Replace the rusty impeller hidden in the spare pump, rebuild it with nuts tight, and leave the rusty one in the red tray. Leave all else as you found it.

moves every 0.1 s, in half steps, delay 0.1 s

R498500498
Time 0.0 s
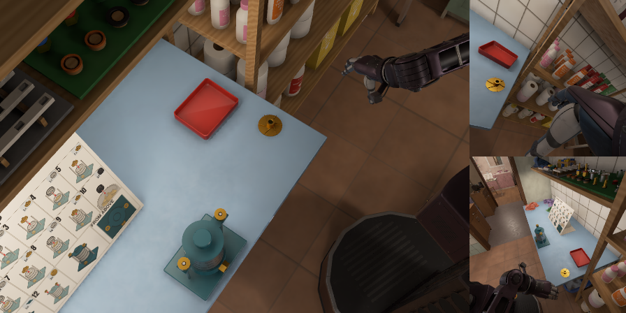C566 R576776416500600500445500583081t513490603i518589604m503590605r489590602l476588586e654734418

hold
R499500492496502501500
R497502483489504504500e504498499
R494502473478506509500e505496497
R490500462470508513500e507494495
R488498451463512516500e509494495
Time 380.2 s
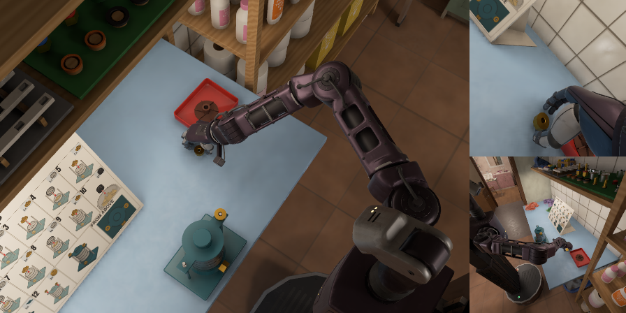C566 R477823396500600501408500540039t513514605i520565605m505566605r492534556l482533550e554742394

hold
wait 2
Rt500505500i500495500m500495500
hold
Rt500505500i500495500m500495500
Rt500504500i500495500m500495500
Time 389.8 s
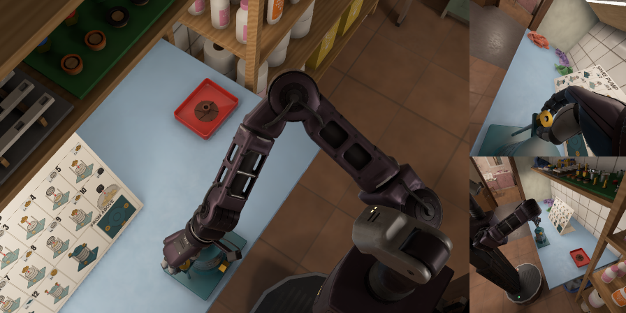C566 R472785310501600500408501462021t511523604i520557605m504556605r491536547l482535543e525706367

R502500496500610503500e453516442
R502500496501612501500e449530438
R502500496503602500500e456514430
R502500496501564499500
Re489490470
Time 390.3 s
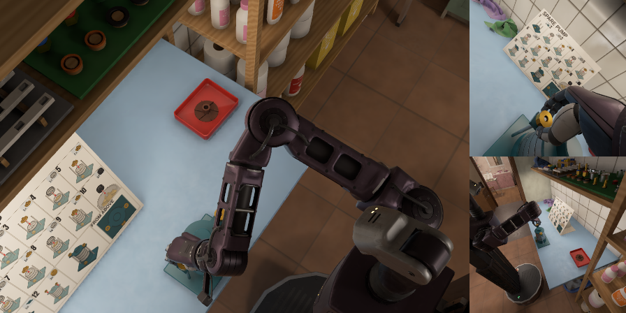C566 R472785310500600500414500552021t512522604i520556605m504555604r491536547l482535543e515712356

hold
hold
Rt504510498m501496499
R500500497500498500500t502505499i499497499m500498499
R500498497500490500500t500499500i500501500m499500500
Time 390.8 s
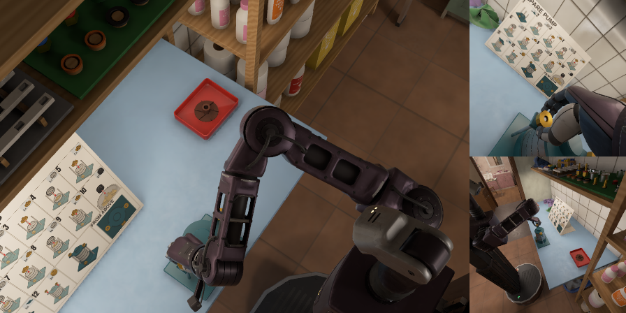C566 R472785310500600500421500561021t512522604i520556605m505555605r491536547l482535543e514711352

R499498496500454500500t500498500i500503500m499502500e516510539
R499498496501416499500t500497500i500503500m500503500
R501500499500396500500
R503500500500394500500
R503500500500392500500t500499500i500501500m500502500r500500501l500500501
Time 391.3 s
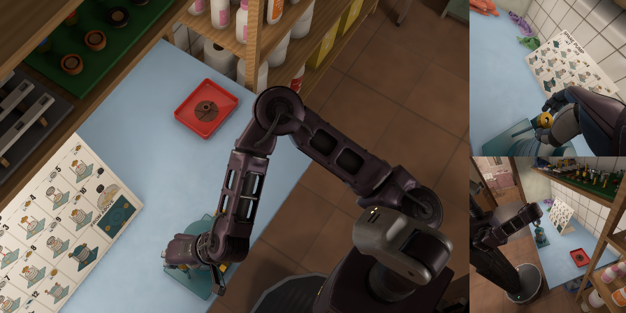C566 R472785310500600500400500506028t512519604i520560605m504559605r491536547l482535543e519713363

R503500500499394499500m501502500r500499503e535476530
R500498500499410499500t500499500i500501500l500498504
R499496499499432501500e509468492
R496498498499442501500r500500502e504512510
R496500498500440500500l501500503e502576538
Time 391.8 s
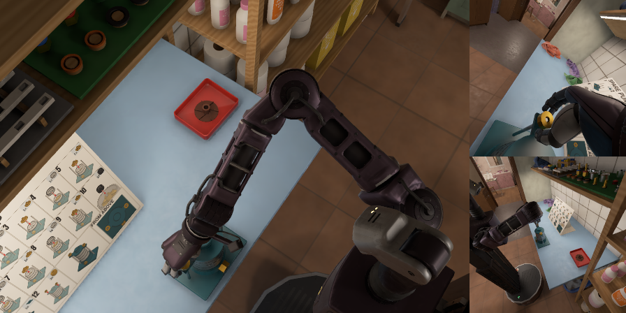C566 R473785310500600501425501434030t512518604i520561605m505561605r491535550l481533547e527707369

R499500499500430500500r500500502l501500503e500626548
R503500500500418500500l501500501
R503500500500406500500r500500502l500500501
R502500496500398500500m500501500l500500501
R500500494500392500500r500500502e449534444
